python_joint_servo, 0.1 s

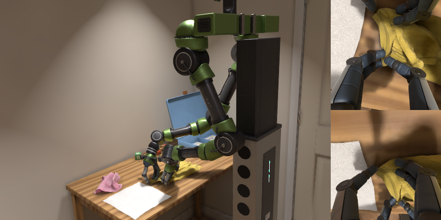R joints -45 18 60 39 -55 117, 410 202 20, -3 4 -100, 4 -100 -4, 37, tips 0 -28 146, 12 26 147, -12 27 146. L joints 6 -34 109 48 -59 69, 317 175 25, 36 4 -93, 21 -98 4, 0, tips 0 5 140, 12 -8 144, -12 -8 144. Torso joints 745. Base. Camera -714 1196 782, 68 -69 -24, -72 -69 -5
right.servo_j([-0.788, 0.323, 1.053, 0.676, -0.958, 2.049])
right.gripper.move(0.037)
right.move_thumb(0.000, -0.028, 0.146)
right.move_index(0.012, 0.026, 0.147)
right.move_middle(-0.012, 0.027, 0.146)
left.servo_j([0.101, -0.592, 1.904, 0.837, -1.036, 1.209])
left.gripper.move(0.000)
left.move_thumb(0.000, 0.005, 0.140)
left.move_index(0.012, -0.008, 0.144)
left.move_middle(-0.012, -0.008, 0.144)
torso.move(0.745)
base.move(0.000, 0.000, 0.000)

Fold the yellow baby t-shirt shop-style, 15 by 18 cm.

right.servo_j([-0.781, 0.312, 1.055, 0.688, -0.953, 2.031])
right.gripper.move(0.031)
right.move_thumb(0.000, -0.024, 0.145)
right.move_index(0.012, 0.024, 0.146)
right.move_middle(-0.012, 0.024, 0.147)
left.servo_j([0.102, -0.592, 1.905, 0.837, -1.038, 1.209])
left.move_thumb(0.000, -0.016, 0.127)
left.move_index(0.012, 0.012, 0.134)
left.move_middle(-0.012, 0.013, 0.133)
